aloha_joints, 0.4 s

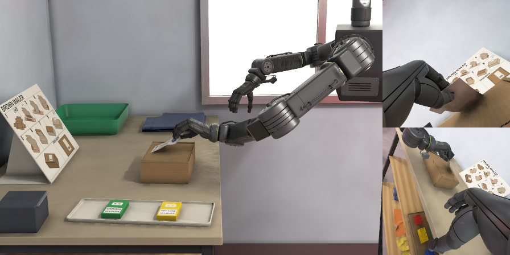R joints 54 65 -67 116 78 -42 -6, 478 -168 943, 8 14 -99, 60 79 16, 62, tips 12 2 105, 18 77 105, 3 77 105, -11 78 102, -23 77 91. L joints 52 40 -87 92 -46 -70 114, 641 192 926, 84 13 -52, -51 -8 -85, 0, tips 13 -36 104, 17 -44 105, 4 -45 105, -10 -43 102, -22 -42 92. Torso joints 748. Base. Camera 103 1936 1425, 26 -93 -25, -96 -26 -2
[0.905, 0.695, -1.526, 1.600, -0.795, -1.217, 1.993, 0.00, 0.013, -0.036, 0.104, 0.017, -0.044, 0.105, 0.004, -0.045, 0.105, -0.010, -0.043, 0.102, -0.022, -0.042, 0.092, 0.937, 1.129, -1.166, 2.031, 1.354, -0.726, -0.106, 0.77, 0.012, 0.002, 0.105, 0.018, 0.077, 0.105, 0.003, 0.077, 0.105, -0.011, 0.078, 0.102, -0.023, 0.077, 0.091, 0.748, 0.000, 0.000, 0.000]

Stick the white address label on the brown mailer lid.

[0.871, 0.699, -1.532, 1.621, -0.728, -1.208, 1.963, 0.00, 0.014, -0.046, 0.100, 0.017, -0.034, 0.101, 0.004, -0.042, 0.103, -0.010, -0.042, 0.101, -0.023, -0.042, 0.092, 1.008, 0.789, -1.207, 1.750, 1.330, -0.721, -0.181, 0.77, 0.012, 0.002, 0.104, 0.018, 0.077, 0.105, 0.004, 0.077, 0.105, -0.011, 0.077, 0.102, -0.023, 0.078, 0.090, 0.748, 0.000, 0.000, 0.000]
